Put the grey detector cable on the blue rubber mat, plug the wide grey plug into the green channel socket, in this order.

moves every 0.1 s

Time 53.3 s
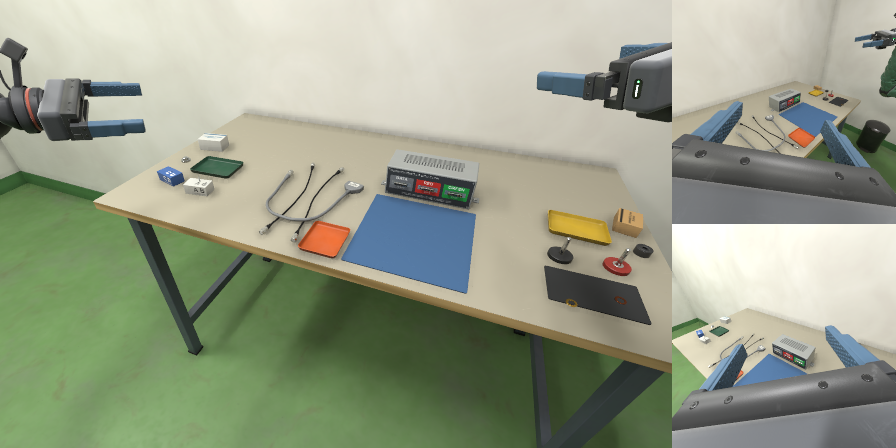C537 R578525367476518595594480528110e671605279 L417548396591510541539521410110e342633290

R501499498 L501498498
R500499499
R499501503499500501500
R495504510497499503500e495502508
R491507517495499505500e493500513
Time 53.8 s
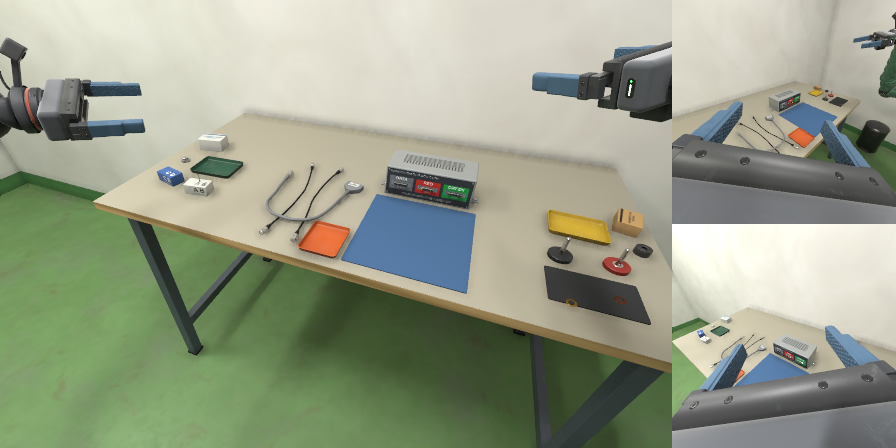C537 R577526370475519595594483529110e670605281 L417548396590510541539520410110e341633290

R487511523492498507500e489500519
R481516529490498508500e485499524
R475520535488498509500e483497528 L501498499
R470523539486498509500e480495532
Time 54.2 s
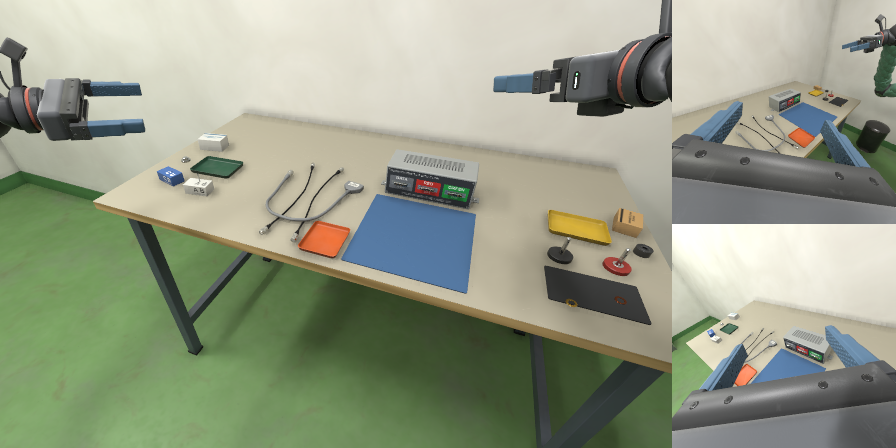C537 R568533382470530591595498532110e665604290 L417548396590510541539520410110e341633290

R464528542484498509500e477493536
R457532543482499509500e474490539
R450537545480500509500e471486542
R446542545480501507500e467485543
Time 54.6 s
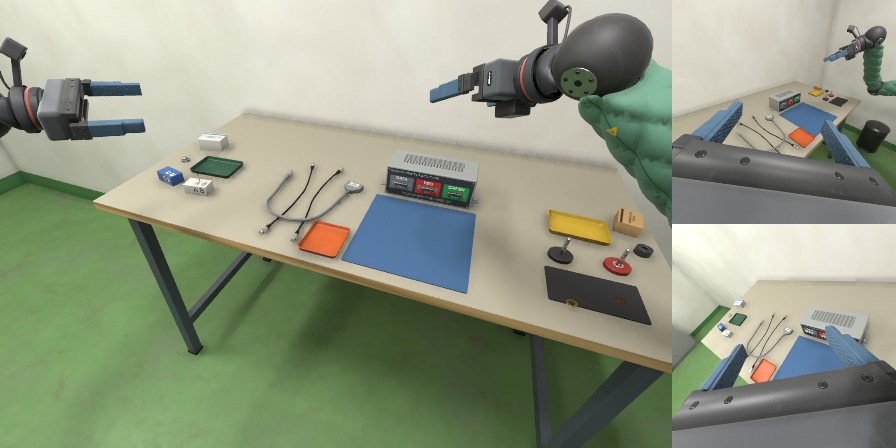C537 R550548401463548580593519532110e654599306 L417548396590510541539520410110e341633290

R443545542479503505500e464481544
R442548539479505504500e461477544
R443549535479506502500e460473542
R445553533480508500500e457471541
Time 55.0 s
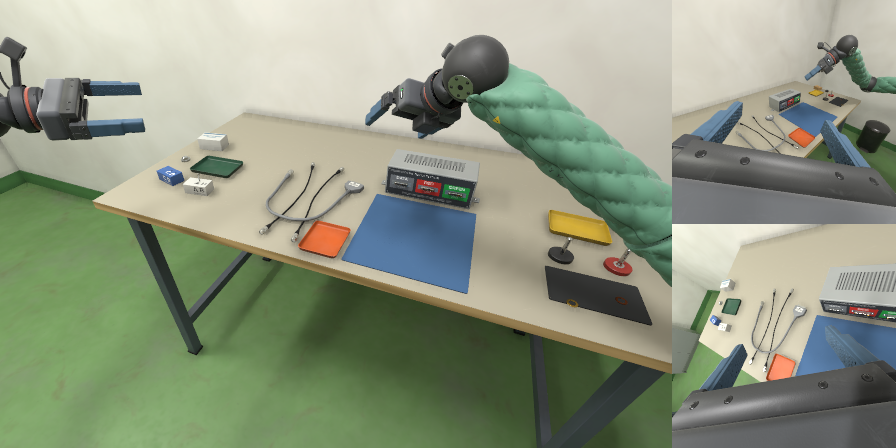C537 R526568419465568564593532518110e640589323 L417548396590510541539520410110e342633290

R449553530481510497500e454467540 L501498498
R458551527483511495500e456466535
R466548525486513494500e455465532
R475544524488515493500e455466528
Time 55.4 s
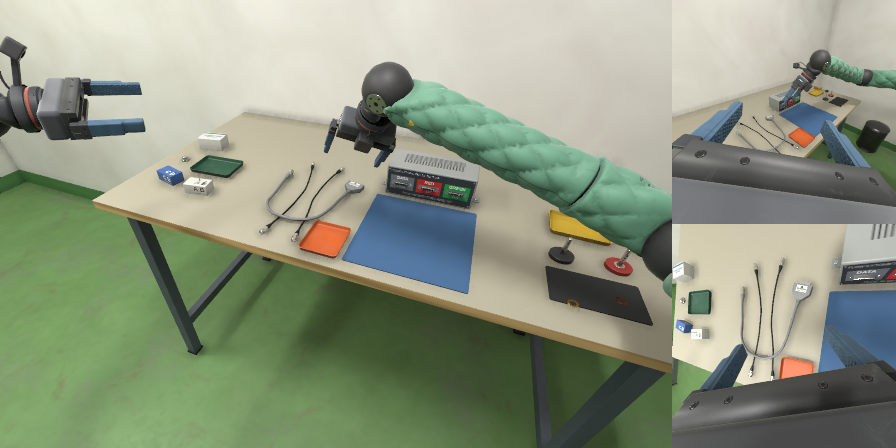C538 R507591431479584550596528495110e622574337 L417548396590510541539520410110e342632290

R482540523490516491500e453464526
R490532523493515491500e455465522
R497526522496515491500e456469519
R503519522498516491500e459471515
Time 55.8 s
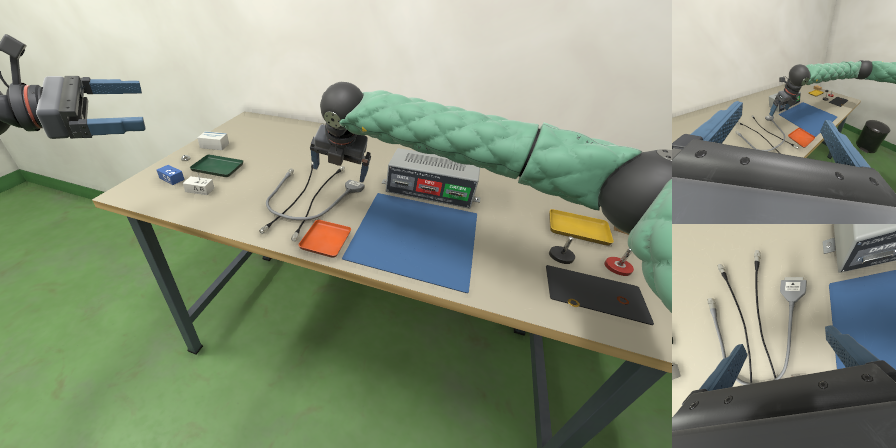C538 R502606442501591542595513470110e606558346 L417547395590510541539520410110e342632290

R507513520500515491500e462475512 Le503501502
R509507518501513492500e464477510
R510503517502511493500e468483508
R510499514502509495500e473486506
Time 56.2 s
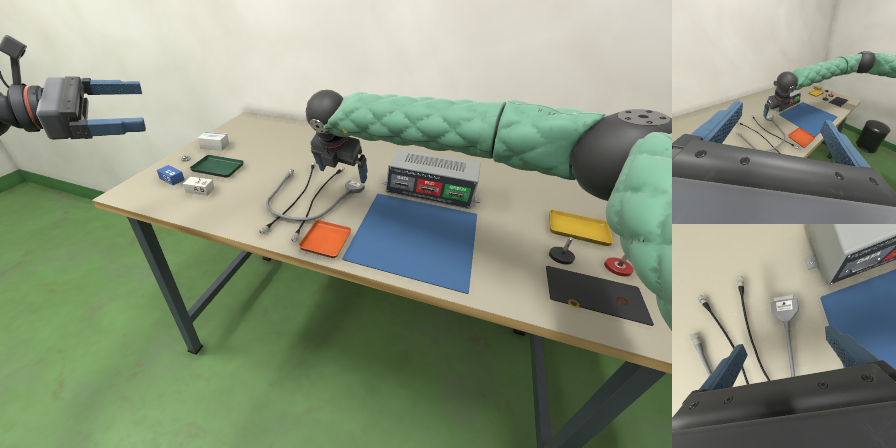C538 R505611450519589541588503452110e594548350 L418548395590510541539520410110e342633290

R508498510502508496500e477489504
R506497507502505497500e482496503
R504497504501503498500e485501503
R503498501
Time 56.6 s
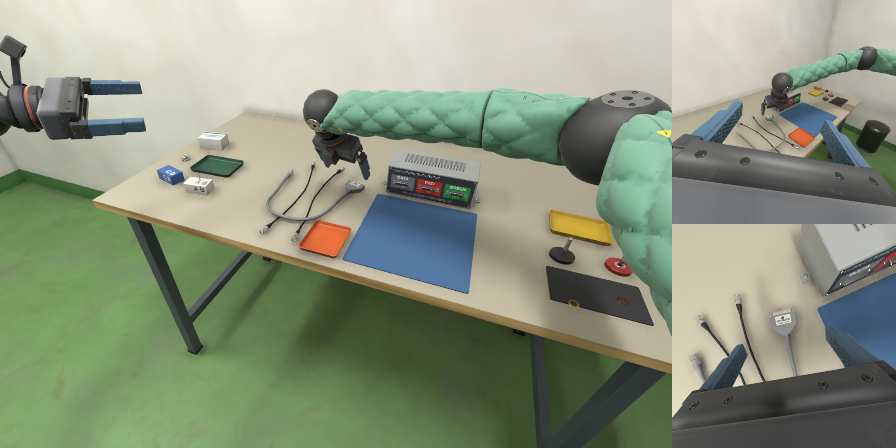C538 R507611454527587541584500445110e589543350 L418548395590510541539520410110e342632290

R501498499
hold
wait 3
R501498498
R501497497
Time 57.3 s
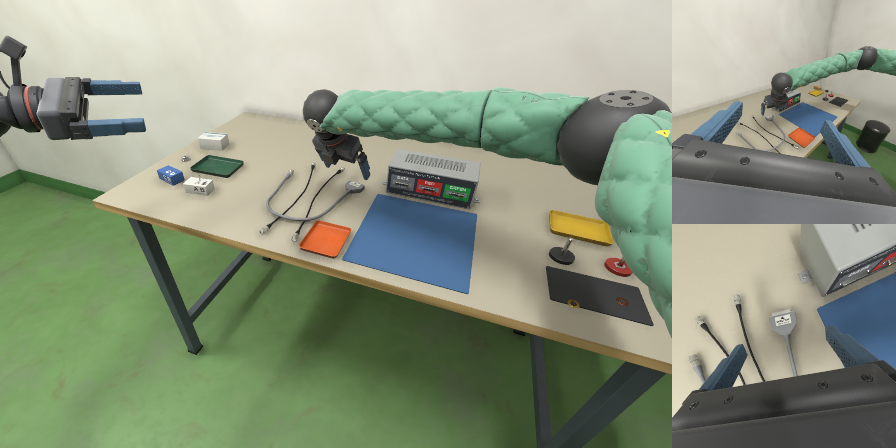C538 R507611454527587540583500445110e589543350 L418548395591510541539520410110e342633290

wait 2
R501498499
hold
R501500500501500500460
R503504502501500500460
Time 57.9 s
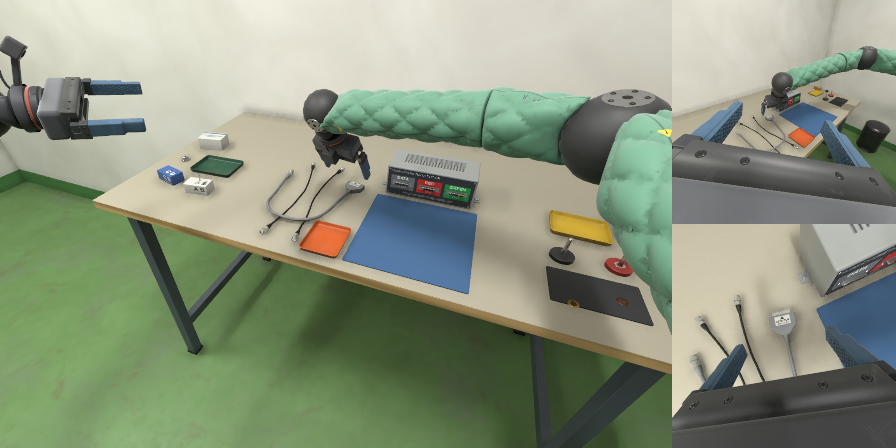C538 R508611454527587541583500445110e589542350 L418548395591510541539520410110e342633290

R505511505500500500460
R507518510500500500470
R508522512
R508522512
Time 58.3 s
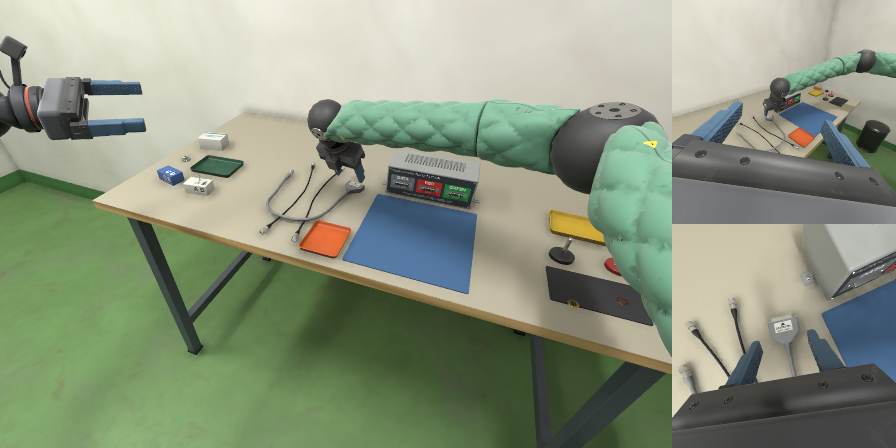C538 R509617458527587541583500445063e588547351 L418548395590510541539520410110e342633290

R508519509501499500500
R507515507
R506512506
R504511505
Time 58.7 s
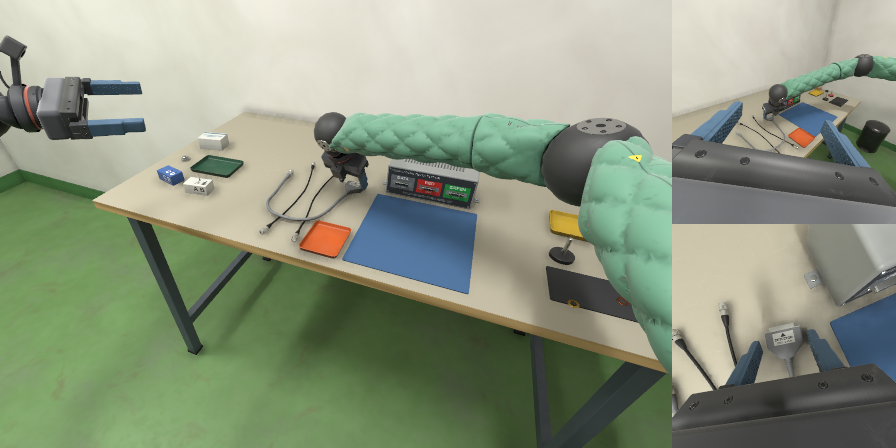C538 R512625462527587541584500445063e586552351 L418548395590510541539520410110e342633289

R503509503
R502504501
hold
hold
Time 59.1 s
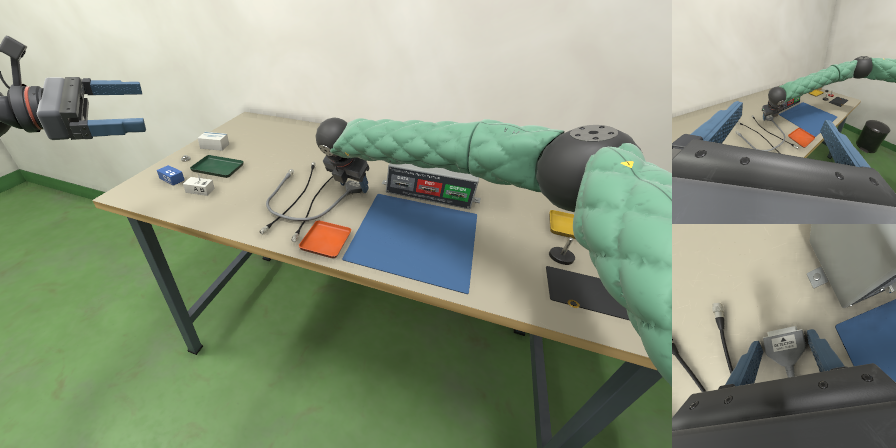C538 R513629463527587542584500445063e586554351 L418548395591510541539520410110e342633289

R501497498500500500460
R501498499500500500460
R501498499500500500460
R501498499500500500460
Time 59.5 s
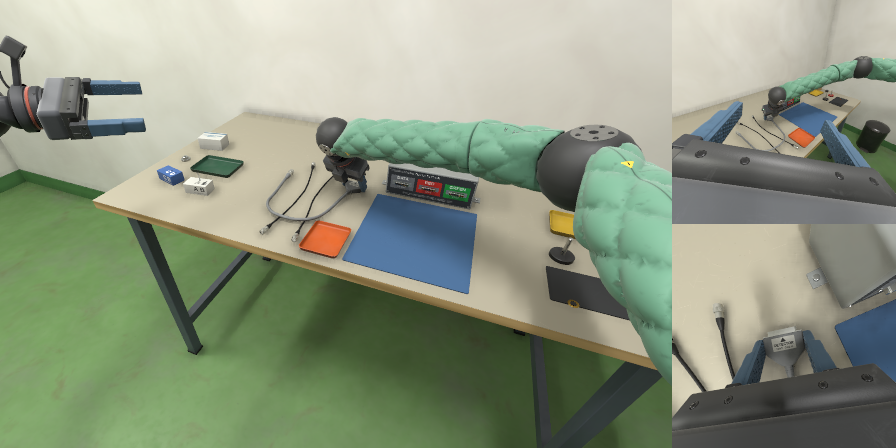C538 R513629463527587541584500446052e586554351 L418548395590510541539520410110e342633290

R501498499500500500490
R501498499500500501490
R500498498500500501490
hold
hold
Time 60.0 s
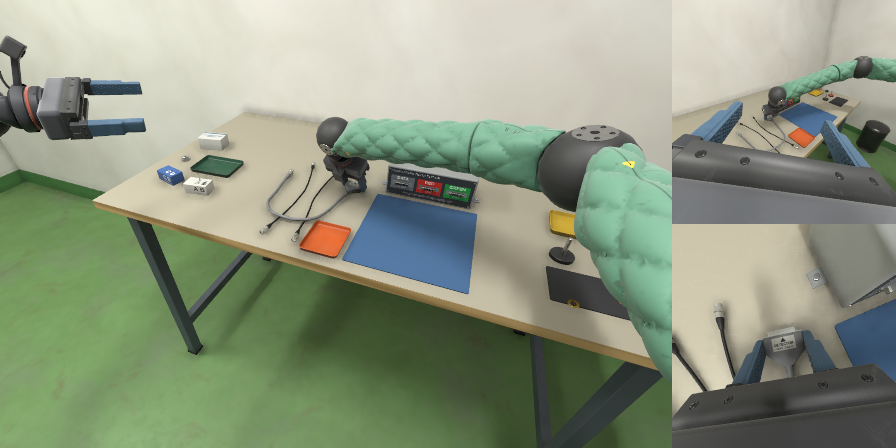C538 R513629463526587541584500446052e586554351 L418548395591510541539520410110e342633290

R501498499
hold
hold
hold
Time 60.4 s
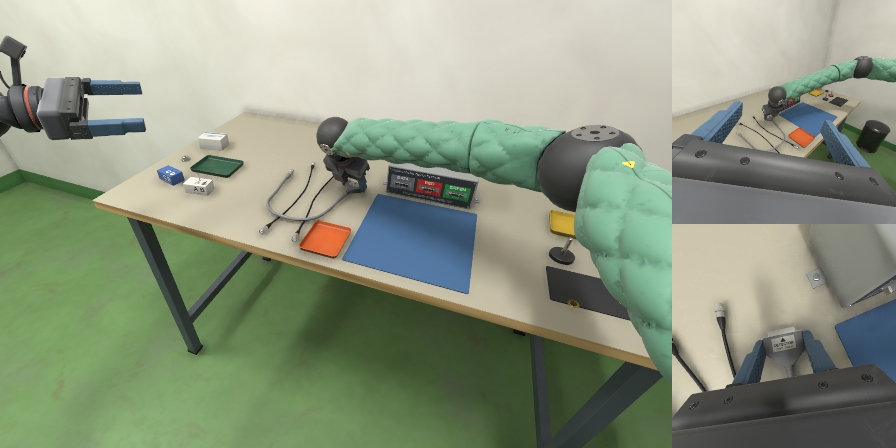C538 R513629463526587541584500446052e586554351 L418548395591510541539520410110e342633290

hold
hold
hold
hold
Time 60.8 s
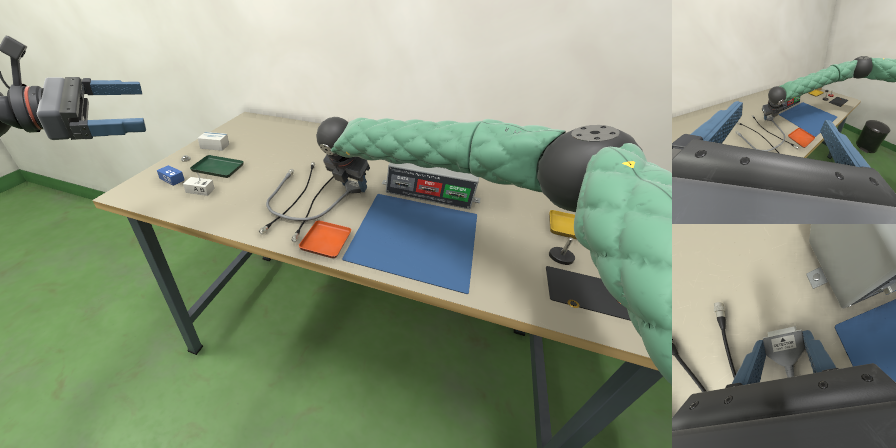C538 R513629463526587541584500446052e586554351 L418548395591510541539520410110e342633290

hold
hold
hold
R501490499
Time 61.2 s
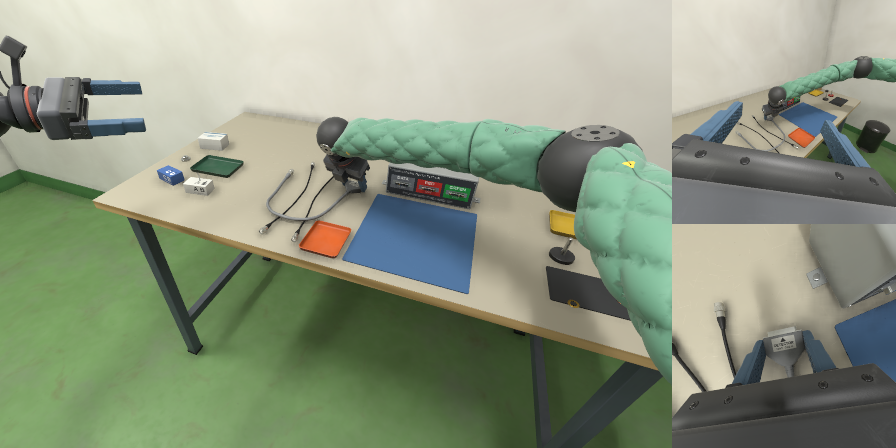C538 R513629463526587541584500446052e586554351 L418548395591510541539520410110e342633290

R501480500
R502465501
R503455502
R503446503
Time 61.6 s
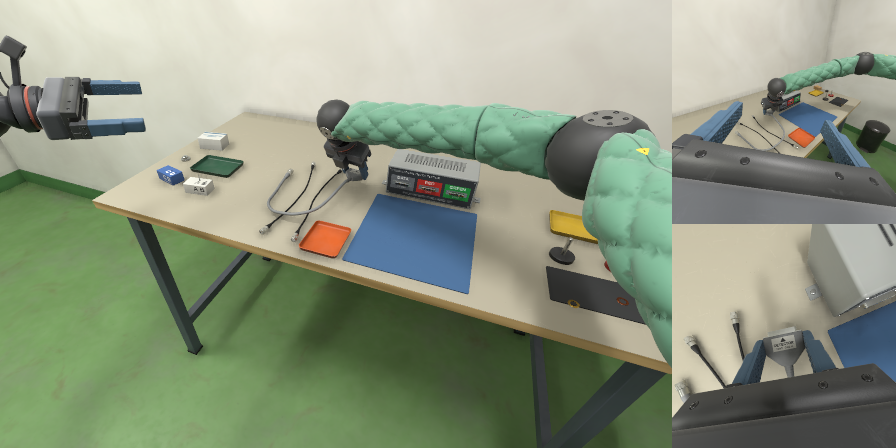C538 R514619464526587541584501446052e587548351 L417548395591510541539520410110e342633289

R502443503
R501443504
R500445505
R500444506
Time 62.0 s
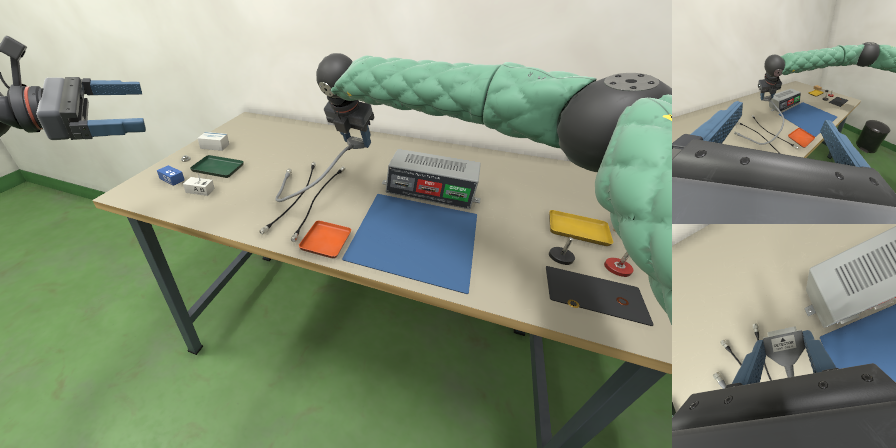C538 R514593467526587541584500446052e586536350 L417548395591510541539520410110e342633290

R500443506
R500443506
R500445507
R499444507
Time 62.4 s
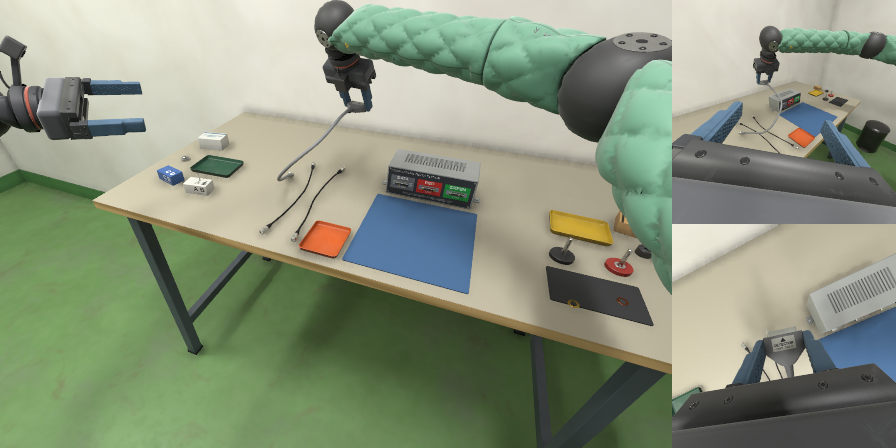C538 R514570470526587541584500446052e581526349 L418548395591510541539520410110e342633290

R500443507
R503445505
R508445502
R520453496
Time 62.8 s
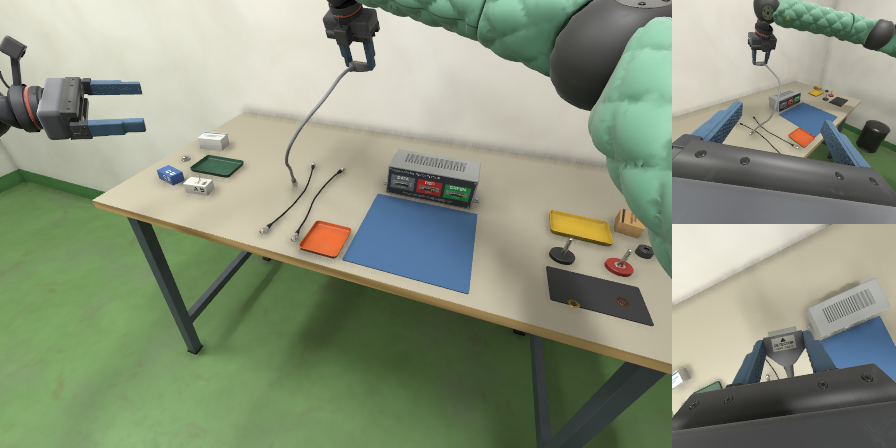C538 R515547473527587541584500445052e575516347 L418548395591510541539520410110e343632289

R528463491
R529475490
R520487491
R511494494
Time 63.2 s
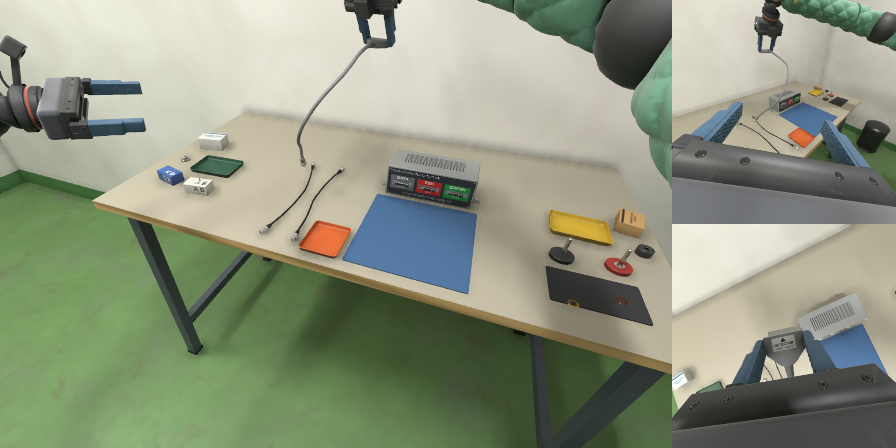C538 R524536470526587542584501446052e583510344 L418548395590510541539521410110e342633290

R502497497
hold
hold
hold
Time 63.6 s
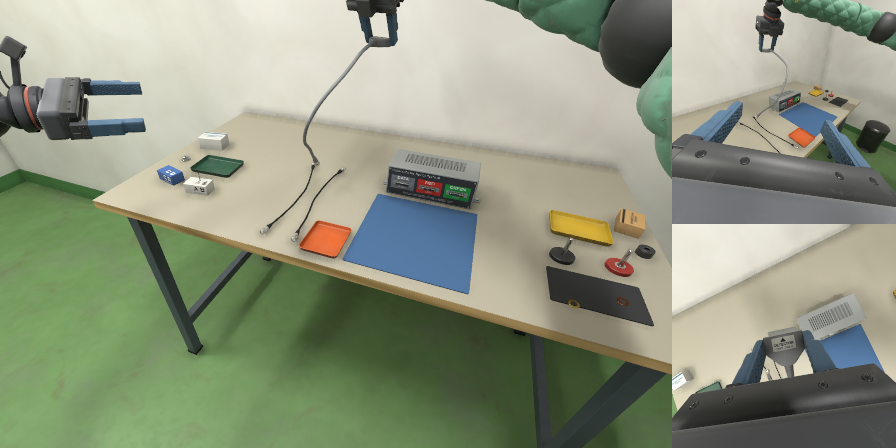C538 R526536470527587541584500446052e584510344 L417548395591510541539520410110e343633289

hold
R502498498
R502498498
R502498498
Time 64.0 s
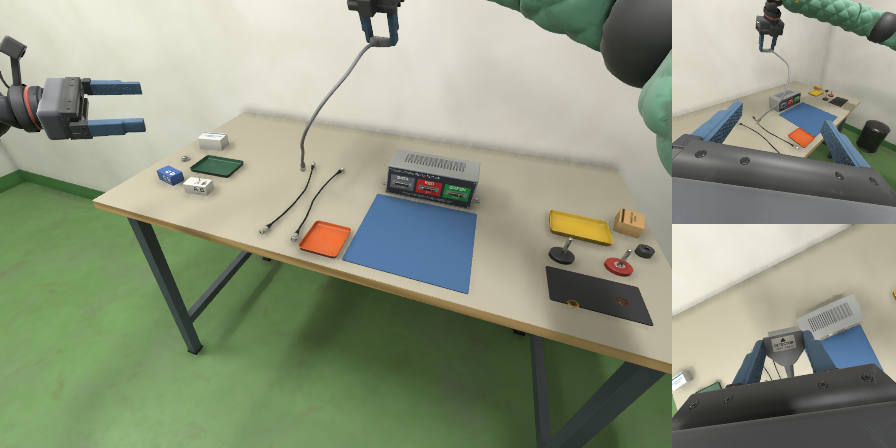C538 R526536470527587541584500446052e584510344 L417548395590510541539520410110e342633290

hold
hold
hold
hold
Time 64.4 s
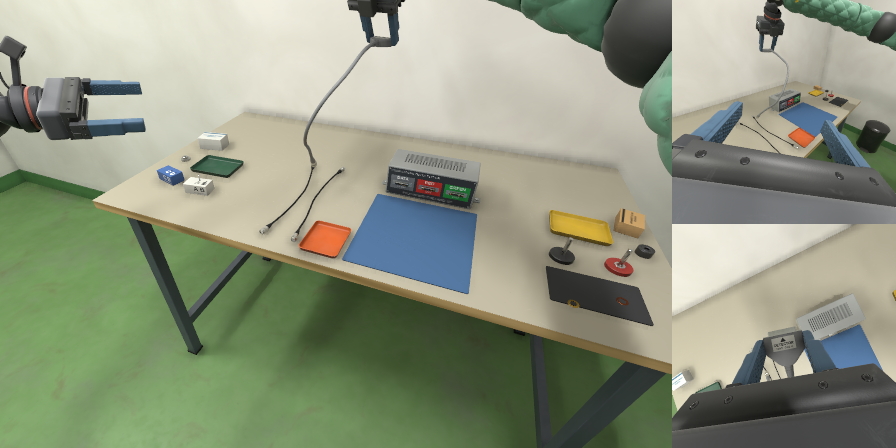C538 R526536470527587541584500446052e584510344 L417548395590510541539520410110e342633289

hold
hold
hold
hold
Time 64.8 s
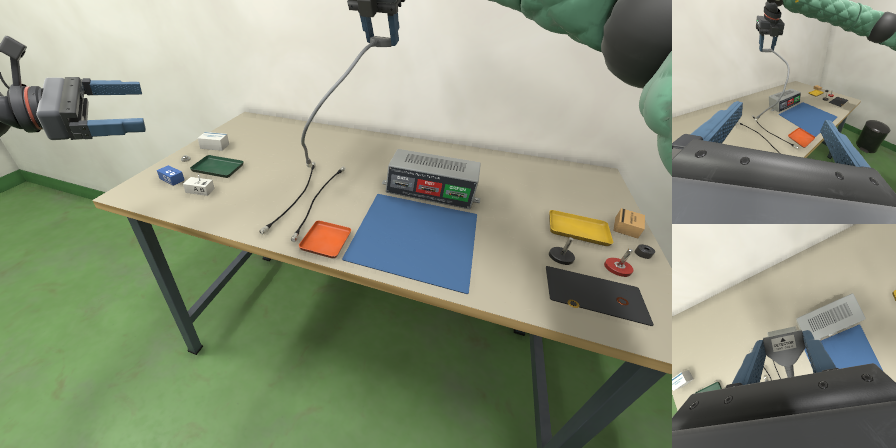C538 R526536470527587541584500446052e584510344 L417548395590510541539520410110e342633289

hold
hold
hold
hold
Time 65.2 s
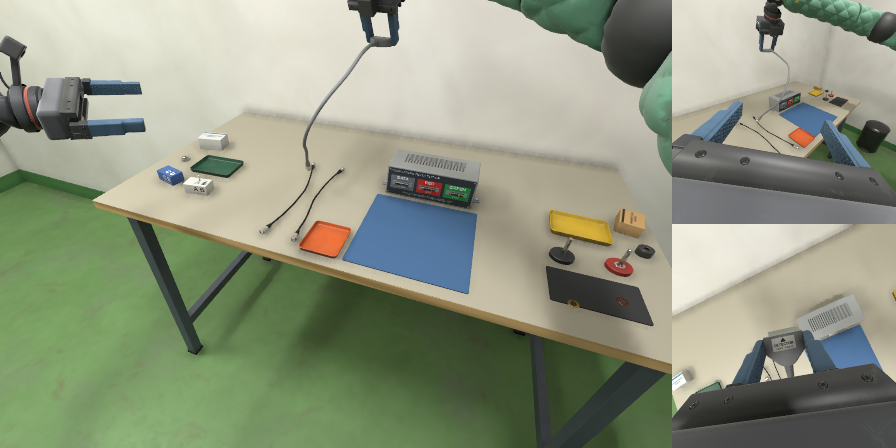C538 R526536470527587541584500446052e584510344 L417548395590510541539520410110e342633289

hold
hold
hold
hold
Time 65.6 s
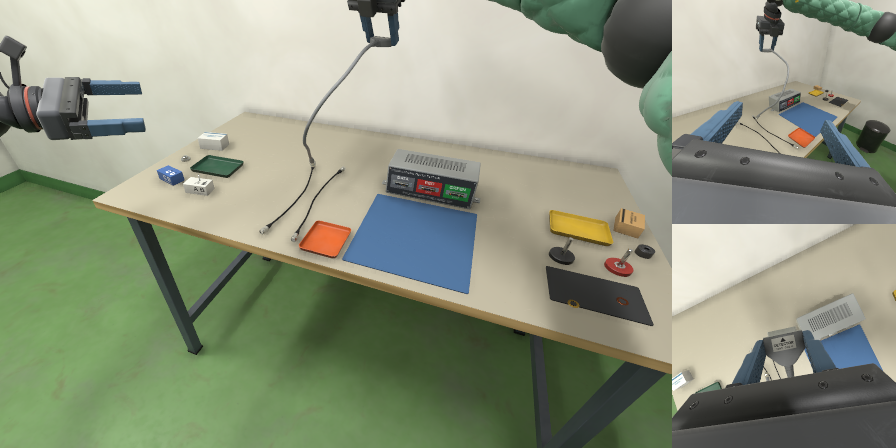C538 R526536470527587541584500446052e584510344 L417548395590510541539520410110e342633289

hold
hold
hold
hold
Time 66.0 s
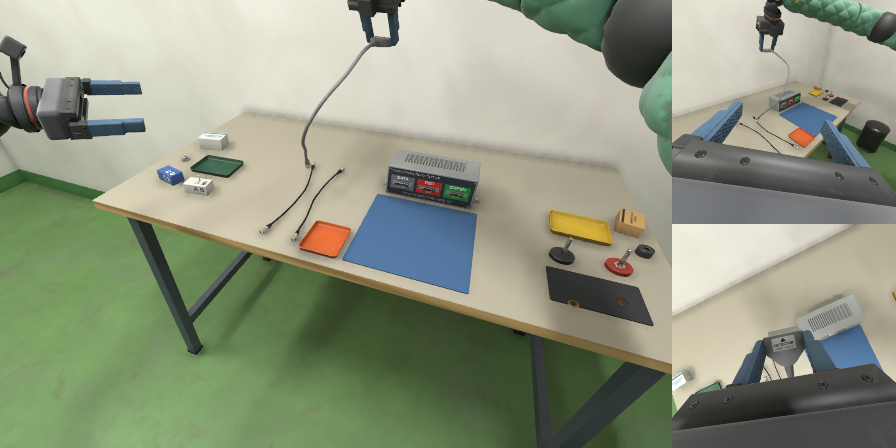C538 R526536470527587541584500446052e584510344 L417548395590510541539520410110e342633289

hold
hold
hold
hold
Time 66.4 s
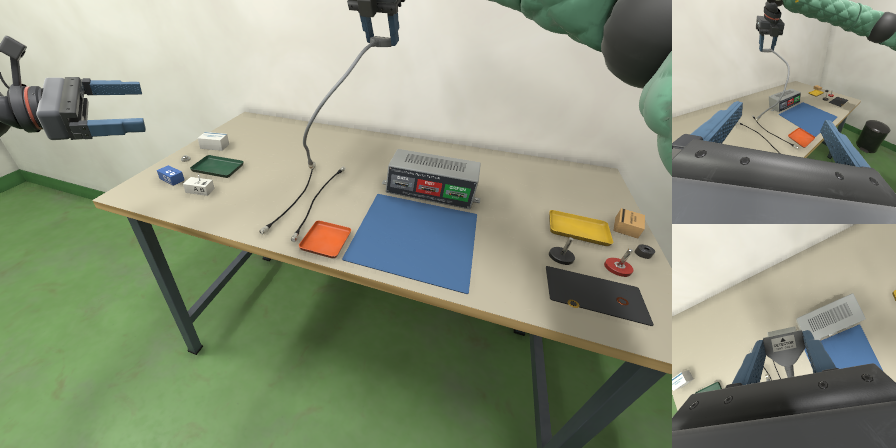C538 R526536470527587541584500446052e584510344 L417548395590510541539520410110e342633289

hold
hold
hold
hold
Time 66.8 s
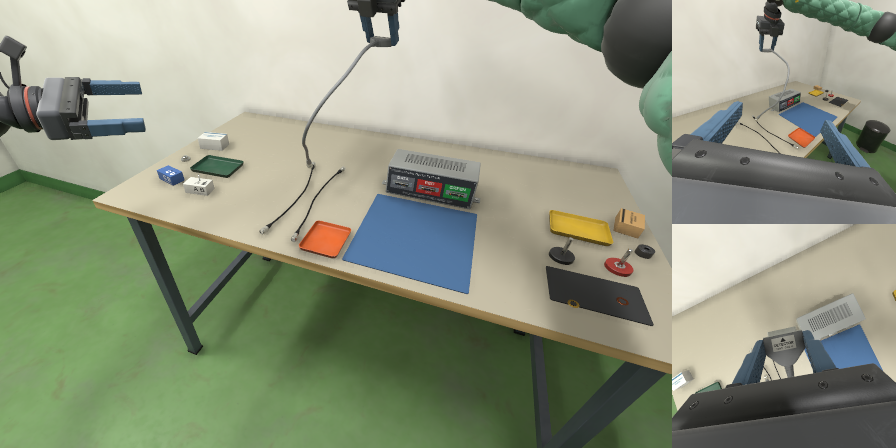C538 R526536470527587541584500446052e584510344 L417548395590510541539520410110e342633289

hold
hold
hold
hold
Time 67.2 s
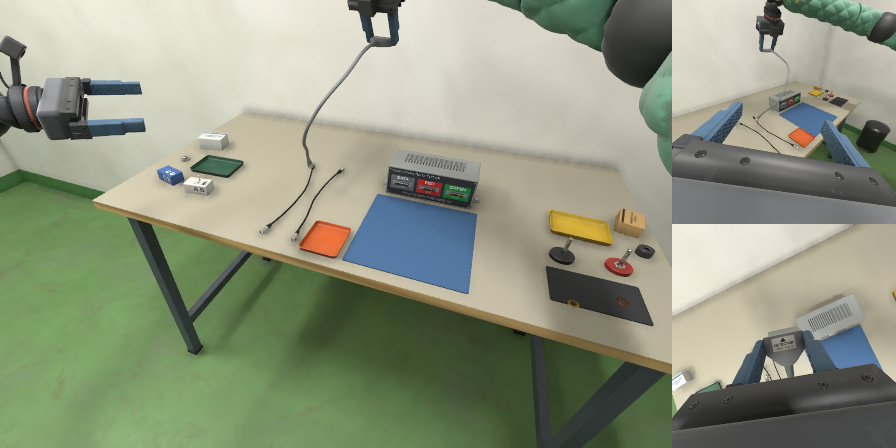C538 R526536470527587541584500446052e584510344 L417548395590510541539520410110e342633289

R508498494500499500500e499503501
R517499489500498500500e512501498
R531500483500497501500
R540503479499495501500
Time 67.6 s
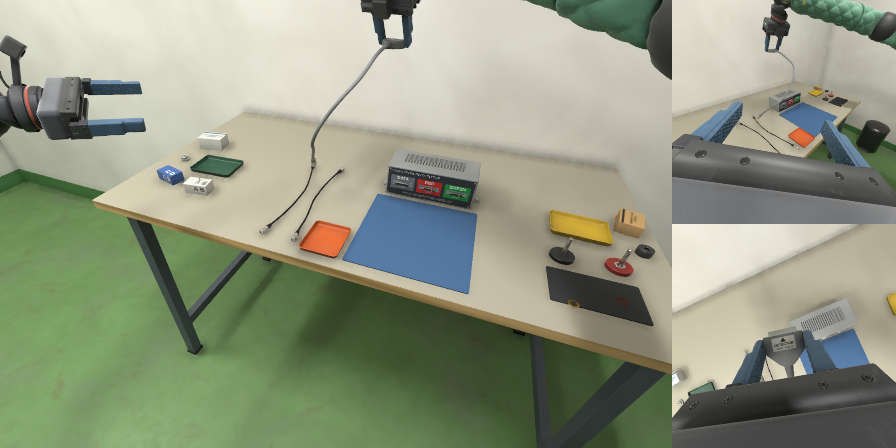C538 R535536465526587543586500448052e594509341 L418548395590510541539520410110e343632289

R547503476499494501500
R548504475499494501500 L501498499
R548504474500494501500
R547505474500494500500
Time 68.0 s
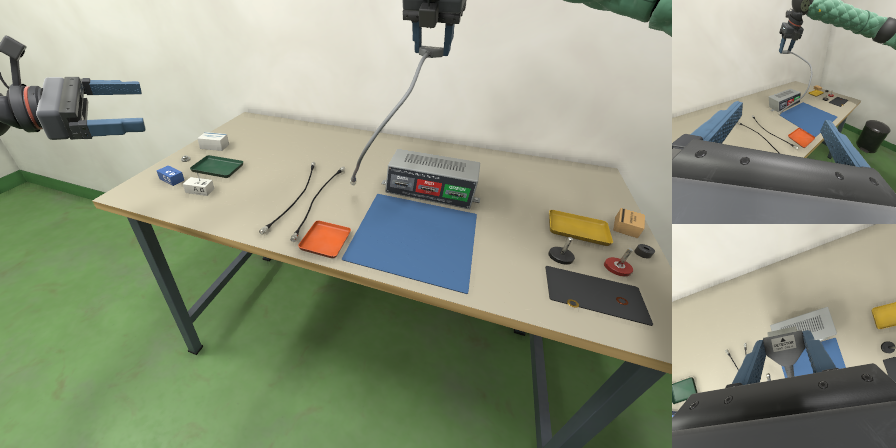C538 R555539455521587545590500457052e618510333 L417548395590510541539520410110e342633290

R547509473499493500500
R543516474499493501500
R538526475499496501500
R532534476 L500499499
